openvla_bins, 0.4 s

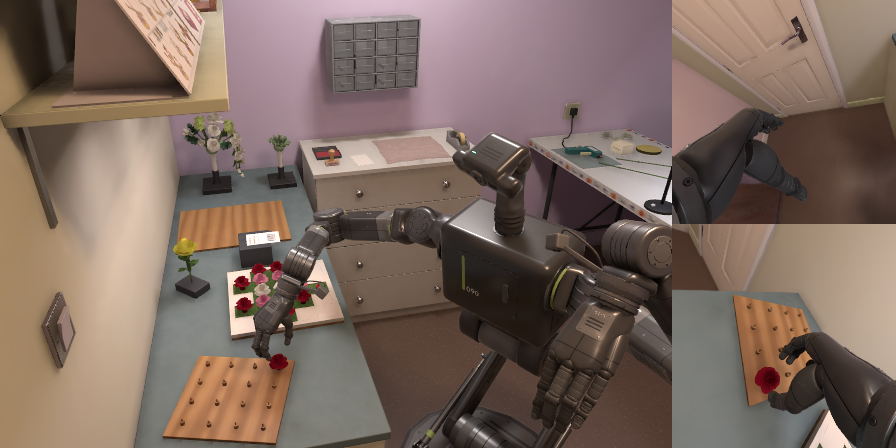R -150 313 1308, 3 88 48, -71 35 -61, 53, tips 15 13 124, 24 80 125, 7 81 125, -10 41 66, -21 39 59. L 316 232 718, 3 88 48, 74 -33 58, 96, tips 15 12 123, 21 -106 124, 4 -106 125, -13 -107 122, -28 -104 102. Base. Camera 973, -3 -88 -48

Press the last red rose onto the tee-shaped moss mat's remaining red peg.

130 148 138 128 128 128 140 128 128 128 128 128 128 128 128 128 128 128 128 128 128 128 128 128 128 128 128 128 255 128 128 128 128 128 128 128 128 128 128 128 128 128 128 128 128 128 128
